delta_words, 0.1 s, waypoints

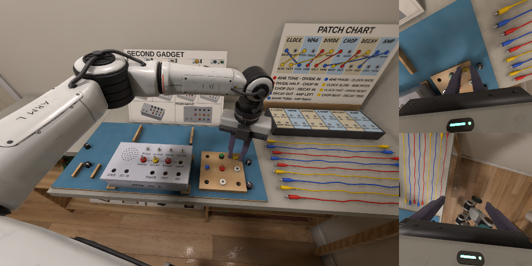R 437 203 22, 0 100 0, 3 0 -100, 128. L 124 418 316, 0 100 0, 95 0 -32, 26. Base. Camera 457, 0 70 71, 100 0 0

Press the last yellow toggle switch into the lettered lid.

R right 1 away 1 tipaway 0 L tipaway 0 close 26 B500500500
